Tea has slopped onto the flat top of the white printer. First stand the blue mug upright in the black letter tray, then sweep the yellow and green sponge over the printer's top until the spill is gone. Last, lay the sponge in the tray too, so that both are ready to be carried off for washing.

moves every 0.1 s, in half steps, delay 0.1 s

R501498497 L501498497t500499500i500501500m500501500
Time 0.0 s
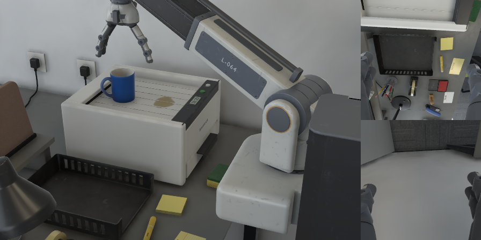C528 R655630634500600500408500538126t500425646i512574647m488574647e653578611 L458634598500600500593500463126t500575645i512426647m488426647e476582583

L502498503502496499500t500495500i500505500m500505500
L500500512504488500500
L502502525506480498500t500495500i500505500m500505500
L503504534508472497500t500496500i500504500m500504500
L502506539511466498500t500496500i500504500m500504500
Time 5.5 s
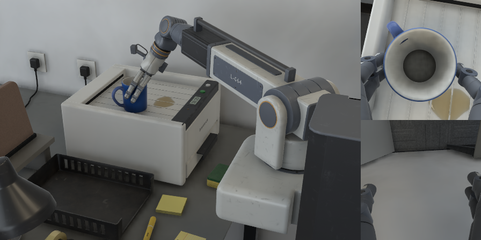C528 R655630634500600500408500538126t500425646i512574647m488574647e653578611 L463678636452587514527500596097t500557646i512444647m488444647e505625605

Lt500495499i500503499m500503499
Lt500493499i500503499
Lt500496500i500505500m500505500
Li500505500m500505500
Li500506500m500506500
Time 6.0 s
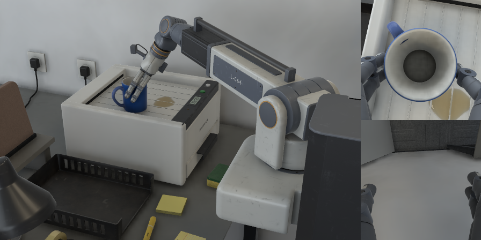C528 R655630634500600500408500538126t500425646i512574647m488574647e653578611 L463678636452587514527500596084t500551645i512450646m488450647e505625605

Lt500498500i500505500m500505500
Lt500497500i500505500m500505500
Lt500497500i500505500m500505500
Lt500497500i500501500m500505500
Lt500497500m500505500
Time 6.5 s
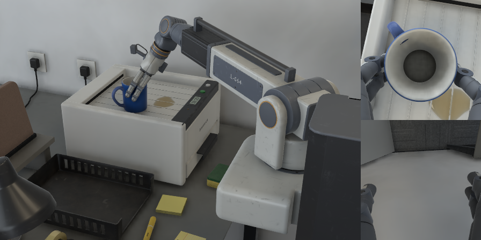C528 R655630634500600500408500538126t500425646i512574647m488574647e653578611 L463678635452587514527500596076t500548645i512455646m488456646e505625605

Lt500496500m500505500
Lt500496500m500500501
Lt500496500i500504500m500504500
Lt500487499i500511499m500511499
Lt500478497i500518498m500519497
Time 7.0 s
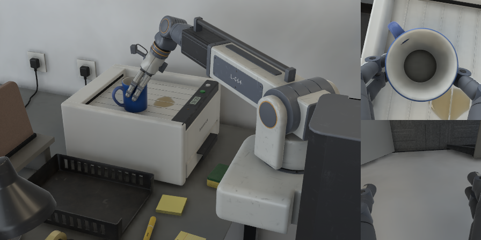C528 R655630634500600500408500538126t500425646i512574647m488574647e653578611 L463678636452587514527500596072t500546645i512456646m488458647e505625605

L501496497t500476496i500518498m500519497
L501486497t500474496i500520498m500521497
L501474497
L500458496
L498448494
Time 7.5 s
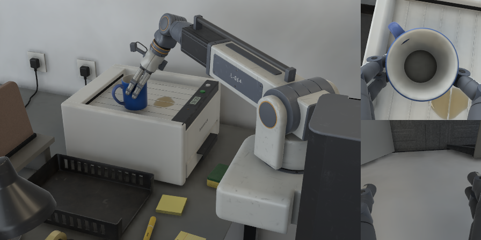C528 R655630634500600500408500538126t500425646i512574647m488574647e653578611 L463674635452587514527500596070t500545645i512457646m488459646e505622605

L496448491
L495458489
L496476491
hold
hold
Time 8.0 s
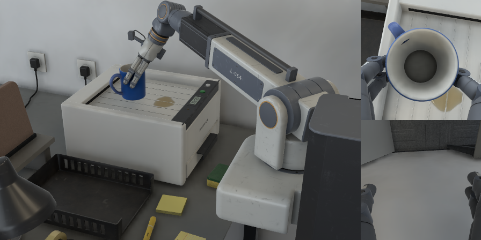C528 R655630634500600500408500538126t500425646i512574647m488574647e653578611 L462666634452587514527500596070t500545645i512457646m488459646e504615604

hold
L488488482501506502500
L472480461501512502500
L453474435500518500500
L441472419500522500500
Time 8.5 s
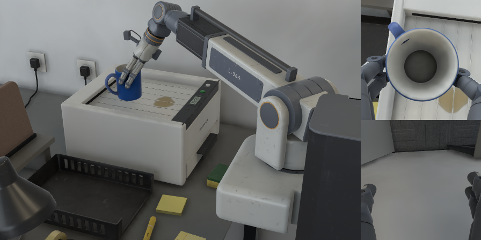C528 R655630634500600500408500538126t500425646i512574647m488574647e653578611 L456664627453587517535500594070t500545645i512457646m488459646e499614596

L433476407500526500500
L434488405498526501500
L432504406499526503500
L433522410499526503500
L435544418498526501500
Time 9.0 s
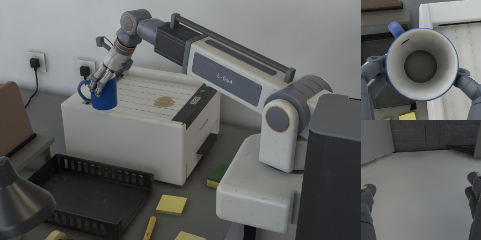C528 R655630634500600500408500538126t500425646i512574647m488574647e653578611 L438664605458587528555500583070t500545645i512457646m488459646e483614572

L440562429500526500500
L444576439500526500500
L448584445498526501500
L454590454498526501500
L457592459501526502500
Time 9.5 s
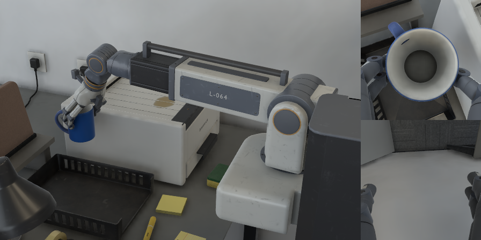C528 R655630634500600500408500538126t500425646i512574647m488574647e653578611 L423685590466587536573500568070t500545645i512457646m488459646e467631556

L459596462500528500500
L461598466498526501500
L464600471498524501500
L472598475500520500500
L481586481500512500500
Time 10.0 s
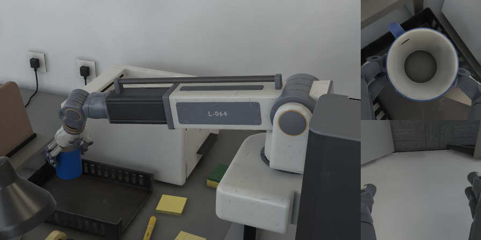C528 R655630634500600500408500538126t500425646i512574647m488574647e653578611 L414712582475587543587500550070t500545645i512457646m488459646e452653548

L491568489
L498544494
L502526496
R503498498 L503508498
hold
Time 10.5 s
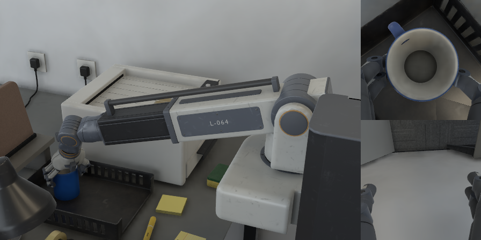C528 R655630634500600500408500538126t500425646i512574647m488574647e653578611 L412724581476587543588500548070t500545645i512457646m488459646e450663547

hold
hold
hold
L501496502
hold
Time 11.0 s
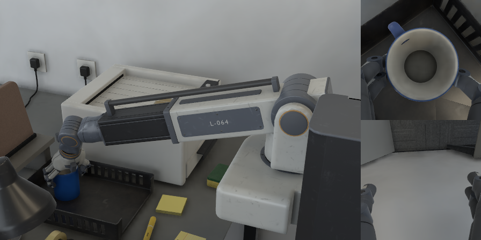C528 R655630634500600500408501538126t500425646i512574647m488574647e653578611 L412724581476587543588500548070t500545645i512457646m488459646e450663547

hold
hold
Lt500487499i500510499m500510499
Lt500500499i500500501m500501500
Lt500502500i500498500m500499500
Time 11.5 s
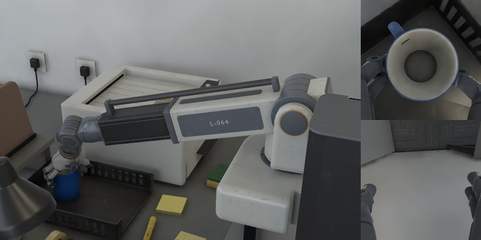C528 R655630634500600500408500538126t500425646i512574647m488574647e653578611 L412724581476587543588500548071t500546645i512457647m488459647e450663547

Lt500502500i500497500m500497500
Lt500503501i500497500m500496500
Lt500507500i500493500m500490500
Lt500514500i500486500m500484500
Lt500510500i500488500
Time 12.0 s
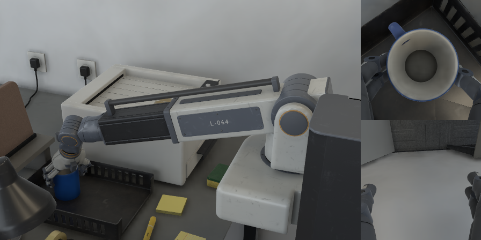C528 R655630634500600500408500538126t500425646i512574647m488574647e653578611 L412724581476587543588500548088t500554645i512449647m488449647e450663547

hold
hold
Lm500499500
hold
hold
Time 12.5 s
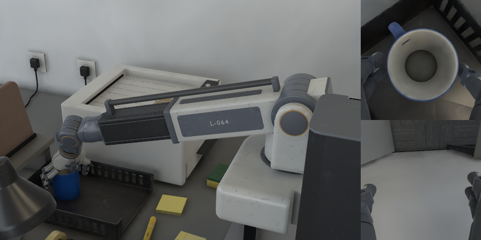C528 R655630634500600500408500538126t500425646i512574647m488574647e653578611 L412724581476587543588500548102t500560646i512441647m488441647e450663547

hold
L504486495
L509468487
L516444480500502500500
L526422478
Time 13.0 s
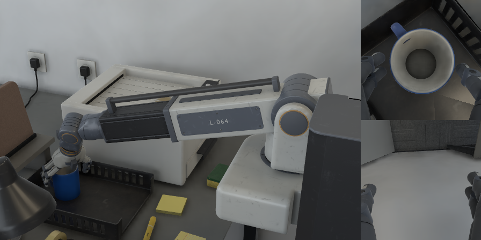C528 R655630634500600500408501538126t500425646i512574647m488574647e653578611 L414718579476587543588500548102t500560646i512441647m488441647e452658545

L541410490496506498500
L556410509492512495500
L567416526490516495500
L572422534488518493500
L576424537487518494500
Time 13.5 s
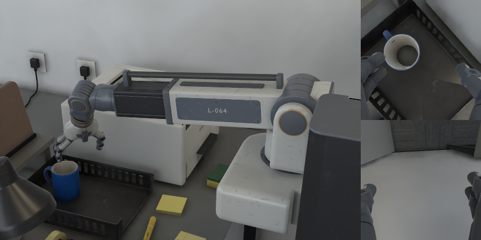C528 R655630634500600500408501538126t500425646i512574647m488574647e653578611 L428697582483591539592501538102t500560646i512441647m488441647e462639549

L577428538487516494500
L580432539488516496500
L581434541488518496500
L584436541488518496500
L585440540488518496500
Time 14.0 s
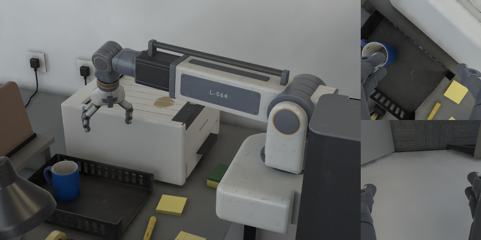C528 R655630634500600500408501538126t500425646i512574647m488574647e653578611 L449679592491595530597501524102t500560646i512441647m488441647e476623561

L589444538488518496500
L592448538488516496500
L593454537488516496500
L597458535488516496500
L600464533486518497500
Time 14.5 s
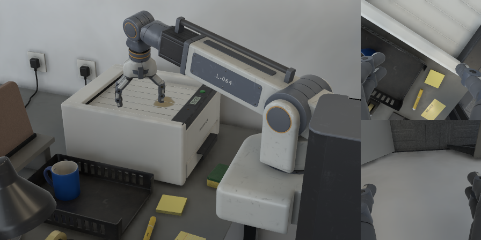C528 R655630634500600500408501538126t500425646i512574647m488574647e653578611 L473667602497598519600501509102t500560646i512441647m488441647e493611573

L603472534487518499500
L605480530487518499500
L606488527487516499500
L606496524487516499500
L608506523487518499500
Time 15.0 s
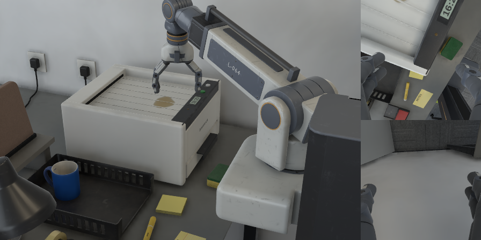C528 R656630634500600500408501538126t500425646i512574647m488574647e653578611 L500663609500600508600501494102t500560646i512441647m488441647e514608584

L607518519487518499500
L604530514487516501500
L598546508487516501500
L590560504488518500500
L575574499488518500500
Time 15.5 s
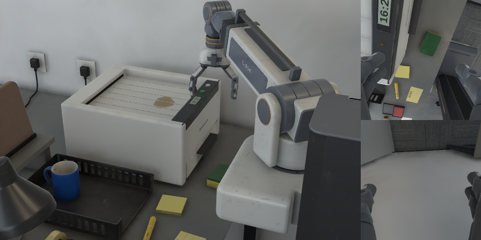C528 R656630634500600500408500538126t500425646i512574647m488574647e653578611 L527673612498600496598501478102t500560646i512441647m488441647e535616591

L557586492488516503500
L539596487488516503500
L522602483488516503500
L506604480488518503500
L495604477489518505500
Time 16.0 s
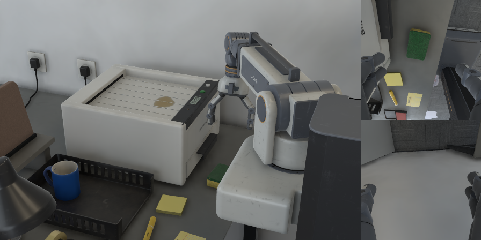C528 R656630634500600500408500538126t500425646i512574647m488574647e653578611 L535699608493599484593500463102t500560646i512441647m488441647e544636593

L489602476491516504500
L485598476491516504500
L484584479491512504500
L487564484495508503500
L493538490499504503500
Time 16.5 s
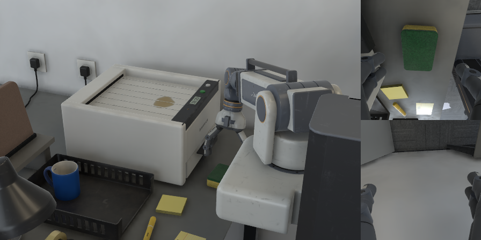C528 R656630634500600500408500538126t500425646i512574647m488574647e653578611 L532723603488597477588500452102t500560646i512441647m488441647e544656593

L497514495
L501500497500500500500
hold
hold
L498510497t500495500i500507500m500508500
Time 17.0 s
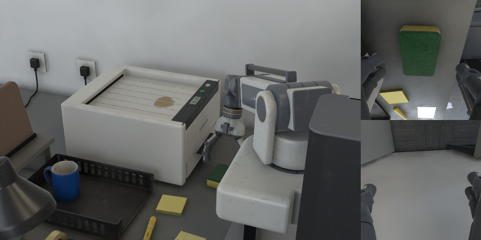C528 R656630634500600500408500538126t500425646i512574647m488574647e653578611 L532725603487597477588500452102t500560646i512441647m488441647e544658593

L494524494500498500500i500510500m500510500
L493534493t500495500i500504500m500505500
L495534492500498500500i500504500m500505500
L497530492i500502500
L497522492t500498500
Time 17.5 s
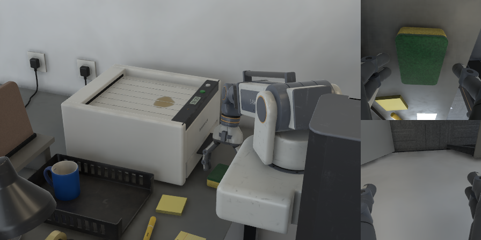C528 R656630634500600500408500538126t500425646i512574647m488574647e653578611 L530733601488596477588500453088t500555646i512449647m488450647e543664593

L498512494t500496500i500502500m500501500
Lt500498500i500501500m500501500
Lt500493500i500505500m500506500
Lt500499500i500501500m500502500
Lt500493500i500505500m500505500
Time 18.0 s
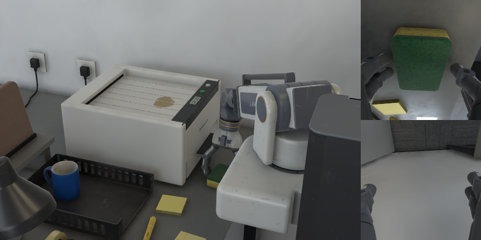C528 R656630634500600500408500538126t500425646i512574647m488574647e653578611 L530735601488597477588500453079t500549646i512453647m488454647e543666592

Lt500501500i500498500m500497500
hold
L499498498
hold
hold
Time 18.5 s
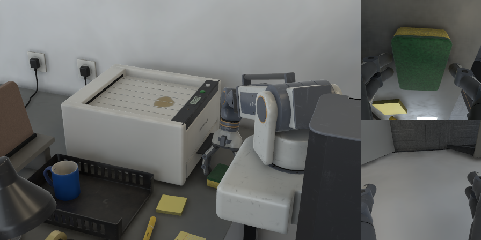C528 R656630634500600500408500538126t500425646i512574647m488574647e653578611 L530735601488597477588500453081t500550646i512451647m488451647e542666592

hold
Lt500491500i500508500m500508500
Lt500487500i500511500m500512500
Li500511500m500512500
Lt500493500i500512500m500512500
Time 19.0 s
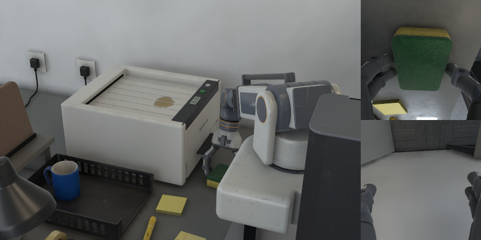C528 R656630634500600500408500538126t500425646i512574647m488574647e653578611 L530735601488597477588500453062t500540646i512460647m488461647e542666592

Lt500500499i500501500m500501500
Lt500496499i500503499m500503499
Lt500492499i500505499m500505499
hold
L502488499t500493500
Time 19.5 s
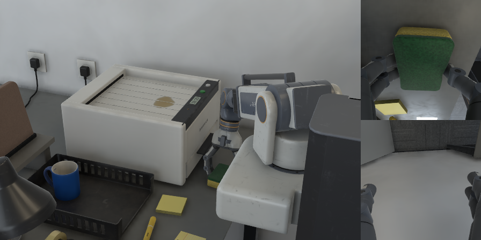C528 R656630634500600500408500538126t500425646i512574647m488574647e653578611 L530735601488597477588500453054t500536645i512464646m488465646e542666592

L502472499t500493499i500505499m500505499
L501446502500498500500t500493499i500506499m500506499
L501420509
L503402515500498500500t500494499
L501392521500498500500t500494499i500505500m500505500
